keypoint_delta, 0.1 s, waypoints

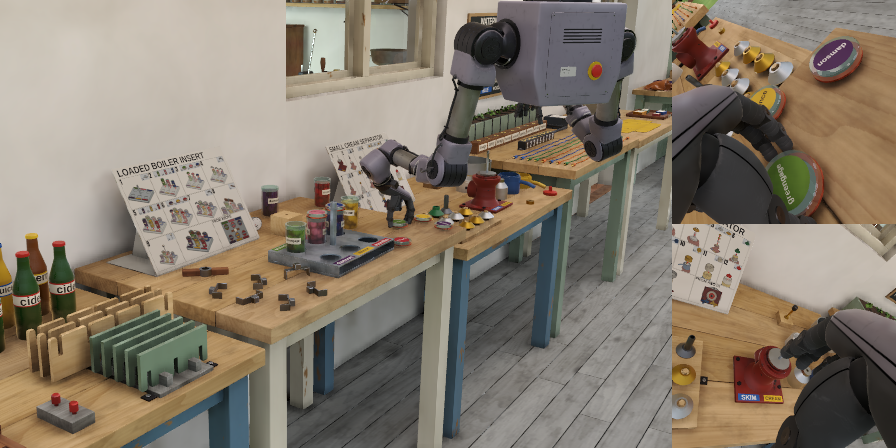R 667 392 2723, -3 100 6, -43 -6 90, 96, tips 15 -12 123, 26 105 124, 5 106 125, -16 106 122, -40 102 103. L 213 690 2445, 0 100 0, -75 0 -66, 60, tips 15 -10 125, 24 -85 125, 5 -85 125, -11 -40 66, -27 -38 59. Base. Camera 709, 0 28 96, 100 -2 0

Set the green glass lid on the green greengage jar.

R501500500t500500500 L499500501508500504495500491t500498500i500507500m500505500r500500500l500500500 B500501499
